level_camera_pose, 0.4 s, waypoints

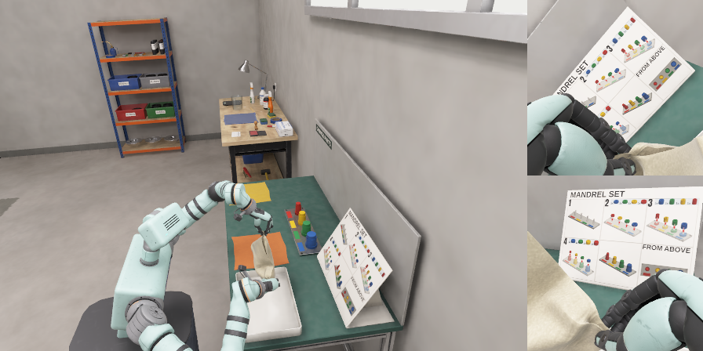R -22 958 991, -9 68 73, 99 0 11, 1, tips 13 33 103, 17 47 105, 4 47 105. L -34 803 1099, 0 100 0, -99 0 -12, 0, tips 12 -31 104, 17 -43 105, 3 -45 105. Base. Camera 1131, -2 45 89, 100 4 0
R494739498491568573599500511001t500500500i500500500m500500500 L492701525500600500401500488000t500500500i500500500m500500500 B500500500

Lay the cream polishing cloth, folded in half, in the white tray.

R494740498491566575599500511000t501513495i500490496m499497498 L492700524500600500401500489000t502484494i500511495m501506497
